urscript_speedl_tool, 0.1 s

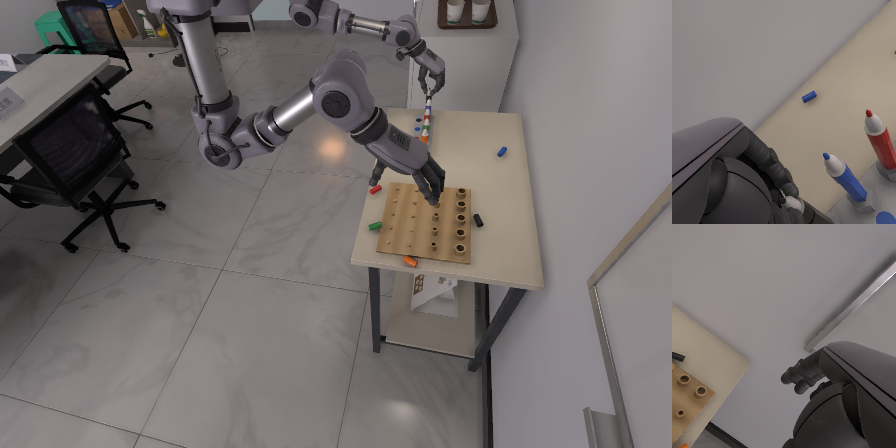R 81 492 494, 0 100 0, 97 0 -23, 96, tips 15 -12 123, 26 105 124, 5 106 125, -16 106 122, -40 102 103. L 261 713 1168, 0 100 2, -92 -1 40, 6, tips 15 -35 124, 21 -57 125, 5 -56 125, -12 -43 56, -28 -40 51. Base. Camera 849, -8 77 63, 100 10 0

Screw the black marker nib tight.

speedl(in_tool([0.000, 0.000, 0.000, 0.00, 0.00, 0.00]), a=5) # right
rq_move(0) # right
set_thumb([0.000, 0.000, 0.000]) # right
set_index([0.000, 0.000, 0.000]) # right
set_middle([0.000, 0.000, 0.000]) # right
set_ring([0.000, 0.000, 0.000]) # right
set_little([0.000, 0.000, 0.000]) # right
speedl(in_tool([0.000, 0.000, 0.000, -0.01, -0.01, 1.90]), a=5) # left
rq_move(255) # left
set_thumb([0.000, 0.000, 0.000]) # left
set_index([0.000, 0.000, 0.000]) # left
set_middle([0.000, 0.000, 0.000]) # left
set_ring([0.000, 0.000, 0.000]) # left
set_little([0.000, 0.000, 0.000]) # left
set_base([0.000, 0.000, 0.00])
